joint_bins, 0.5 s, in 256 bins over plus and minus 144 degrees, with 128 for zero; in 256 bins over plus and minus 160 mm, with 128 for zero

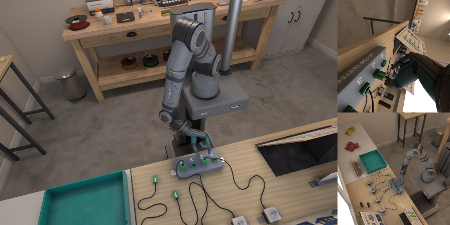R joints 44 34 -9 134 -102 -67 -50, 359 -112 85, 78 1 -63, 0 100 1, 20, tips 11 17 104, 13 63 106, 5 37 59. Torso joints 587. Base. Camera 742 -302 783, -67 11 -73, 23 97 -7

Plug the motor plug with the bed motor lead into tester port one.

112 112 129 123 104 130 183 62 129 128 128 128 128 128 128 128 128 128 128 128 128
